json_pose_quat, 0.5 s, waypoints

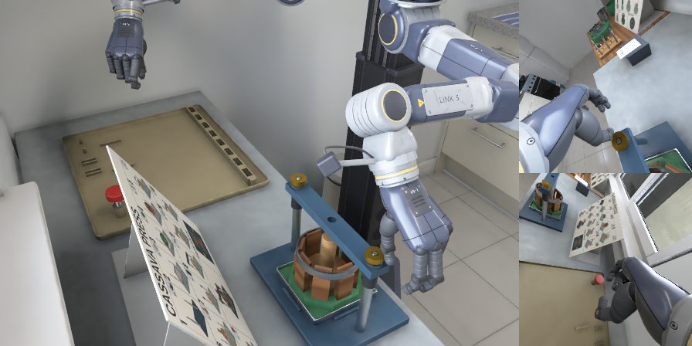R 574 -100 274, 0 0 -100, 52 85 0, 20, tips 16 23 106, 17 71 108, 6 43 74, -10 41 66, -21 39 60. L 441 576 211, 0 0 -100, -5 -100 0, 38, tips 9 -19 124, 24 -72 126, 7 -72 125, -10 -40 66, -21 -39 60. Base. Camera 861 855 725, -43 -68 -59, -84 54 -1
{"right": {"position": [0.574, -0.100, 0.274], "rotation": [0.001, 0.272, 0.962, -0.001], "gripper": 0.020, "thumb": [0.016, 0.023, 0.106], "index": [0.017, 0.071, 0.108], "middle": [0.006, 0.043, 0.074], "ring": [-0.010, 0.041, 0.066], "little": [-0.021, 0.039, 0.060]}, "left": {"position": [0.441, 0.576, 0.211], "rotation": [0.001, 1.000, -0.026, 0.002], "gripper": 0.038, "thumb": [0.009, -0.019, 0.124], "index": [0.024, -0.072, 0.126], "middle": [0.007, -0.072, 0.125], "ring": [-0.010, -0.040, 0.066], "little": [-0.021, -0.039, 0.060]}, "base": [0.000, 0.000, 0.000]}

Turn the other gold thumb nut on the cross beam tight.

{"right": {"position": [0.574, -0.101, 0.274], "rotation": [0.000, 0.272, 0.962, 0.001], "thumb": [0.016, 0.023, 0.107], "ring": [-0.010, 0.041, 0.065], "little": [-0.022, 0.039, 0.059]}, "left": {"position": [0.447, 0.579, 0.210], "rotation": [0.000, 1.000, -0.026, 0.002], "gripper": 0.035, "thumb": [0.015, -0.023, 0.125], "index": [0.024, -0.071, 0.125]}}
